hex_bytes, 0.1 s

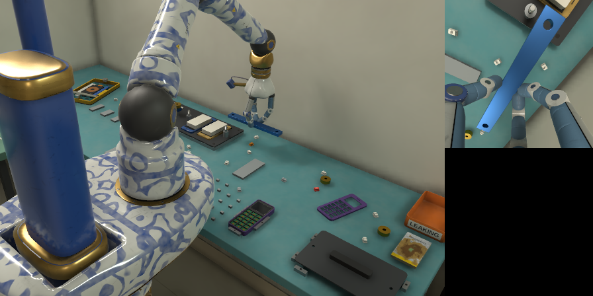R 127 616 1217, 1 100 0, 65 -1 76, 15, tips 0 -34 146, 7 3 146, -5 2 146. Base. Camera 1516, 1 51 86, 100 -2 0

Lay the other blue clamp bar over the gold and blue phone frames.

9347DF7FE800800800FFF800800800800800800800800800800800800
